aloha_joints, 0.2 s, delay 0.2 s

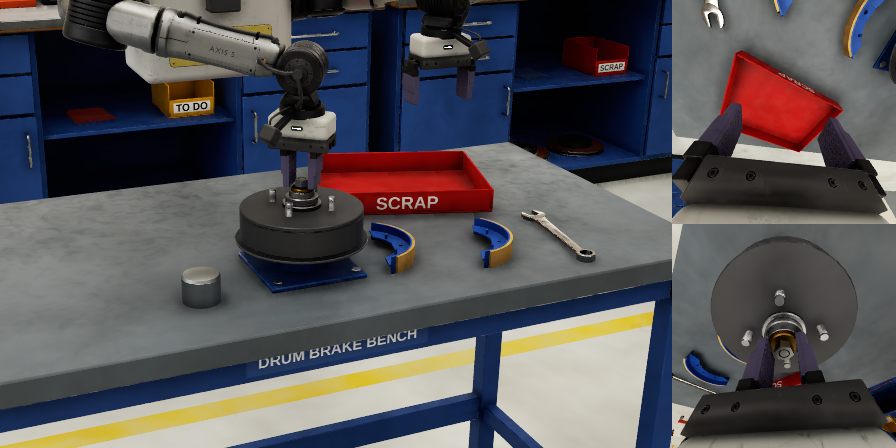R joints 98 14 -107 75 101 -78 -81, 600 -41 152, 0 0 -100, -64 -77 0, 29. L joints 103 56 -97 114 98 -90 58, 471 268 228, 0 0 -100, 0 -100 0, 94. Torso joints 308. Base. Camera 2049 -641 682, -85 39 -36, 41 91 1
[1.798, 0.975, -1.700, 1.989, 1.711, -1.574, 1.006, 1.00, 1.709, 0.250, -1.866, 1.314, 1.770, -1.356, -1.421, 0.31, 0.308, 0.000, 0.000, 0.000]

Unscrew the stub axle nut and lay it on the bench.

[1.795, 0.975, -1.702, 1.990, 1.708, -1.571, 1.006, 1.00, 1.745, 0.236, -1.931, 1.312, 1.823, -1.312, -0.467, 0.31, 0.310, 0.000, 0.000, 0.000]
